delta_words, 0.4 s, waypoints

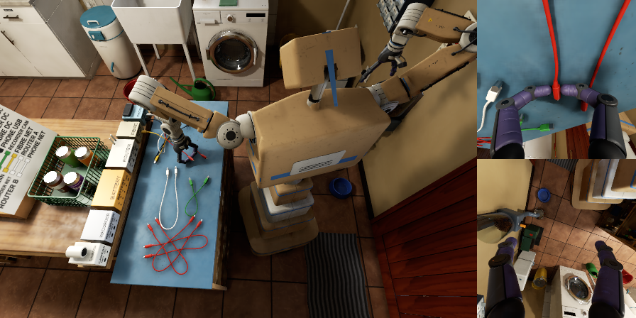R 594 812 850, 0 100 0, -97 0 -24, 126, tips 0 -74 146, 0 74 147. L -272 1078 591, 18 97 -17, 66 0 75, 13, tips 0 14 130, 0 -15 130. Base. Camera 1077, -3 88 48, 100 3 0

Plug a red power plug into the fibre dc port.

R right 0 tipaway 0 L down 1 tipaway 0 close 3t500501500i500502501 B500500500
